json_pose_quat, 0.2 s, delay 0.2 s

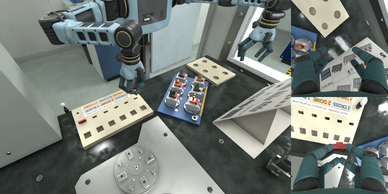R 442 -335 160, 0 0 -100, -16 99 0, 25, tips 19 -20 130, 19 21 131, -19 5 126, -19 -5 126. L 600 200 199, 0 1 -100, 66 75 1, 60, tips 19 38 131, 19 -38 131, -19 -38 131, -19 38 131. Base. Camera 819 -531 548, -59 39 -71, 57 82 -2
{"right": {"position": [0.442, -0.335, 0.160], "rotation": [0.000, 0.081, -0.997, 0.002], "gripper": 0.025, "thumb": [0.019, -0.020, 0.130], "index": [0.019, 0.021, 0.131], "middle": [-0.019, 0.005, 0.126], "ring": [-0.019, -0.005, 0.126]}, "left": {"position": [0.600, 0.200, 0.199], "rotation": [0.000, -0.351, -0.936, -0.003], "gripper": 0.060, "thumb": [0.019, 0.038, 0.131], "index": [0.019, -0.038, 0.131], "middle": [-0.019, -0.038, 0.131], "ring": [-0.019, 0.038, 0.131]}, "base": [0.000, 0.000, 0.000]}

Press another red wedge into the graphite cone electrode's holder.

{"right": {"position": [0.495, -0.195, 0.161], "rotation": [-0.003, 0.165, -0.986, -0.002], "gripper": 0.011, "thumb": [0.019, 0.002, 0.122], "index": [0.019, -0.012, 0.115], "middle": [-0.019, -0.010, 0.117], "ring": [-0.019, 0.010, 0.117]}, "left": {"position": [0.600, 0.200, 0.200], "rotation": [0.000, -0.351, -0.936, -0.002], "gripper": 0.059, "middle": [-0.019, -0.039, 0.131]}}
